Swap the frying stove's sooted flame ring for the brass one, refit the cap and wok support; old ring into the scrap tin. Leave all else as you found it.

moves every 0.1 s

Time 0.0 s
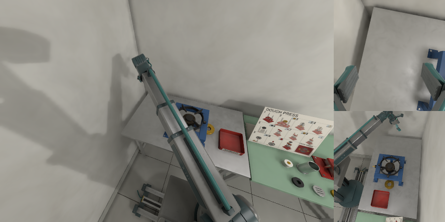C550 R466619422503587550600501491096e476577372

hold
B500495500
B500484500
B500468500
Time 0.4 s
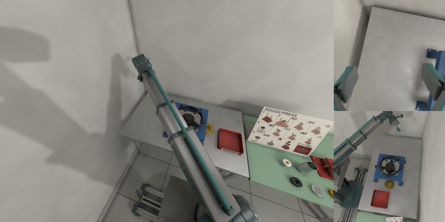C550 R468619421504587550600501491096e476577372

B500453500
B500444500
B500442500
B500446500
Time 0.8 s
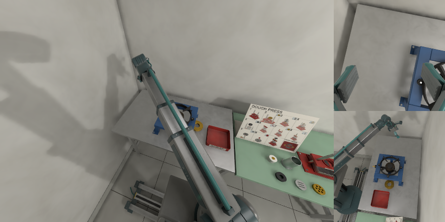C550 R474622426504587550600501491096e480580377

B500455500
B500468500
B500485499
hold
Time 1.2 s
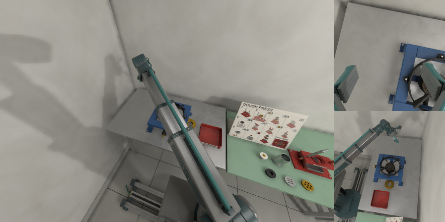C550 R467624428503587550600501492096e476583379

hold
hold
hold
hold
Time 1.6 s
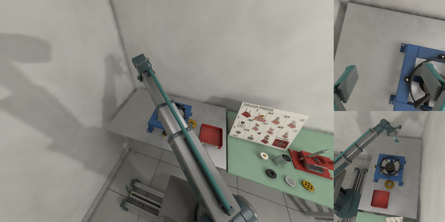C550 R468625428503587550600501492096e477582379

hold
R505506494503505498500
R511513488507511495500
R516521482510516493500
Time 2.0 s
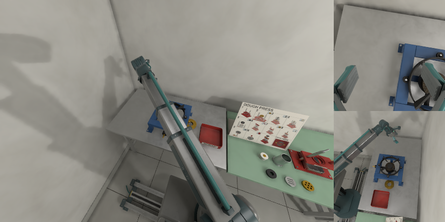C550 R469626427507585552599500488096e476584376

R520524479512519491500
R522525477513520491500
R522526476514521490460
R522526476514521490460
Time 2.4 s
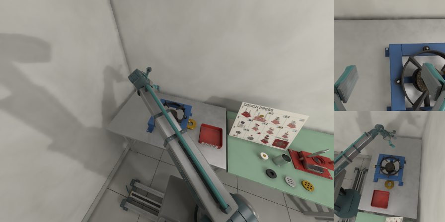C550 R475634420526577559594494467096e473596366

R522526476514522490460
R522526476514522490460
R522526475514522490460
R522526475514521490460
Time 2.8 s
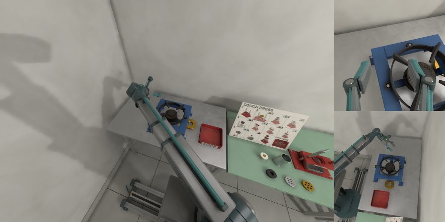C550 R483643412550562561581491442053e469609358

R522526475514521490468
R522526475513521491500
R522526475513522491500
R521526475513522491500
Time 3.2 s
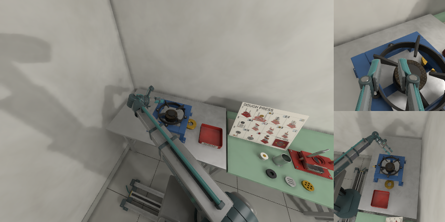C550 R489650405567549556567493426028e466623353

R521526475513521490500
R519524476512520491500
R517521479511517492500
R512514485508512495500
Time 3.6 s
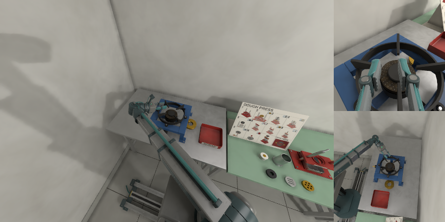C550 R496659397583533544548499412028e464637352

R506508492504507497500
hold
hold
hold
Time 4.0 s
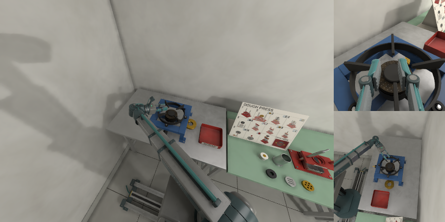C550 R497660395585531542544500410028e463640352

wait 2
R502512498501500499500
R505524496501500498500
R507536495501500497500
R507540496501500497500
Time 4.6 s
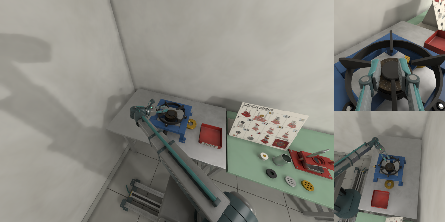C550 R498665395586529542544500410028e464646351

R507539498
R507535500
R506528501
R504521501
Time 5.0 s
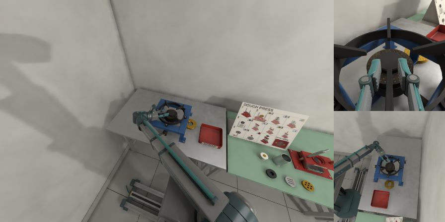C550 R500677394587527542544500410028e466656351

hold
R500506500
hold
R500501500500500500472
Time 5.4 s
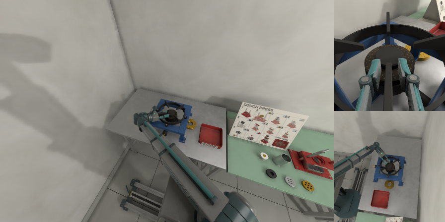C550 R500680394587527542544500410028e466659351

hold
hold
hold
hold
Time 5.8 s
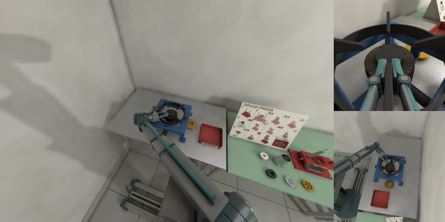C550 R500680394587527542544500410007e466659351

hold
R500499500
R500494500
R500489500
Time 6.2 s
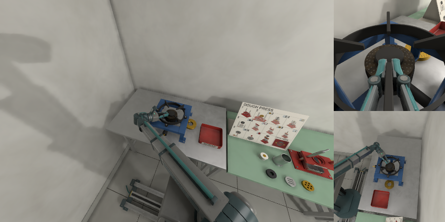C550 R500680394587527542544500410007e466659351

R500481500
R500475499501500498500
R500471499
R500470499
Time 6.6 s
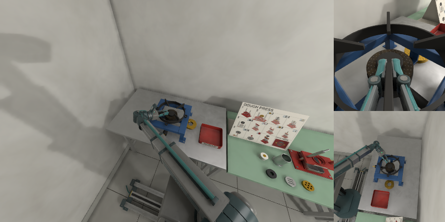C550 R500674394586529542544500410007e466653351

R499476500
hold
R500493499
hold
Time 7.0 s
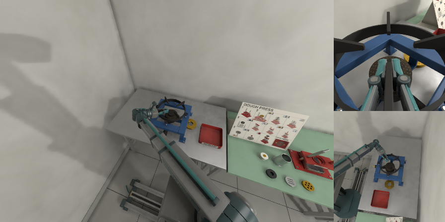C550 R500669394586528542544500410007e466649351

hold
R487492501501498498500
R473488503502496497500
R453483507502493497500
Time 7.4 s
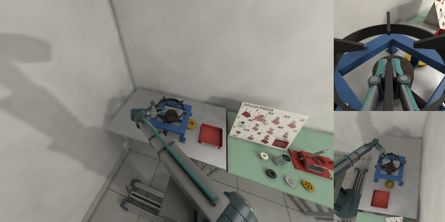C550 R496667395585528544546500411007e464648350

R440481508502491497500
R431482510501489497500
R428485510501489498500
R426488511501488498500
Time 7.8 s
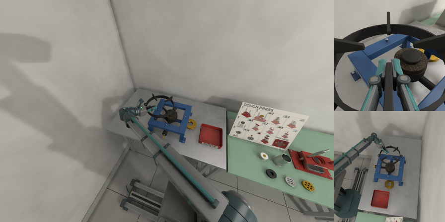C550 R478663398581527552554499416007e449645350

R425491511501489498500
R424495511501488498500
R425501511501488498500
R427510510501487499500
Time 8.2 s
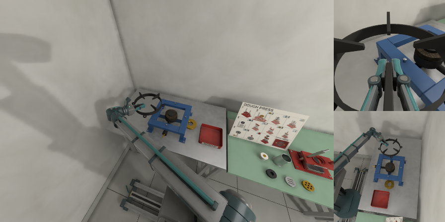C550 R452662402573527563565499424007e431644349

R431520510502487499500
R439534509502487499500
R447546507502486499500
R460557505501487499500
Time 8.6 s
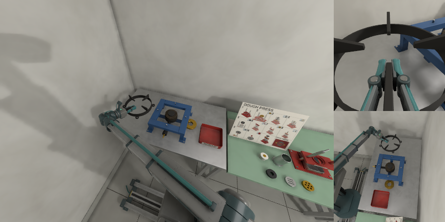C550 R433673405563527573576499435007e417652348

R471565503501487499500
R480568502501489499500
R486568502501490499500
R489558501501492499500
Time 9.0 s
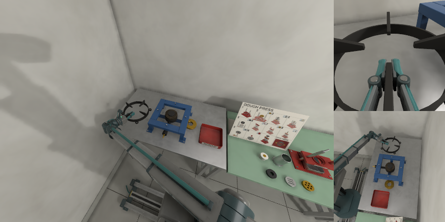C550 R426695406553528580583499445007e415670345

R492546500501493499500
R495532500
R498522499
R499513499
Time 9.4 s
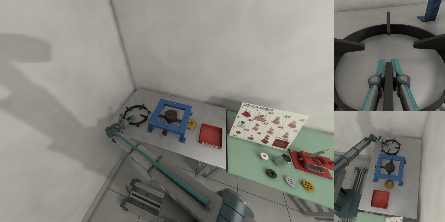C550 R424706406549528582586499449007e415682344

R500505499
hold
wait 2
R501500500500500500521
hold
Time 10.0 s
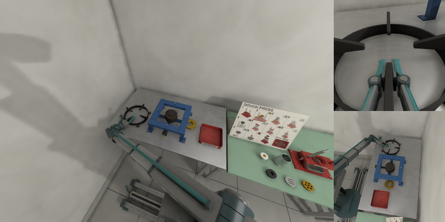C550 R424707406549527583586499449007e415684344

hold
hold
hold
hold
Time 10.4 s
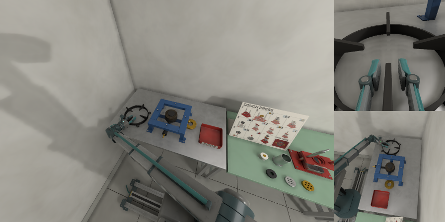C550 R424707406549527583586500449028e415684345

R499494499
R498482497
R497467495
R496455494
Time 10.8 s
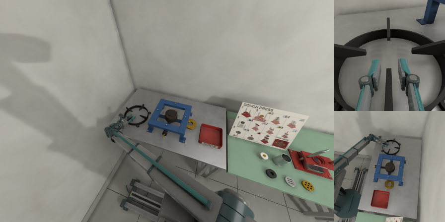C550 R424702405549527583586500449028e415680344

R505450494498498501500
R520453494495496502500
R539459495492493503540
R553466495490492503540
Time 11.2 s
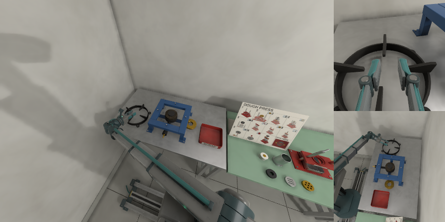C550 R430687404545533583588499453030e421665342

R562472495490491504540
R565475495490491504540
R567477495490491504532
R567477495490491503500
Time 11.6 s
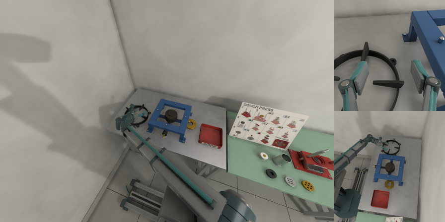C550 R450679402536544583592498462070e445652339

R567478495490491503500
R568479495489491503500
R568480495489491504500
R569483494489491504500
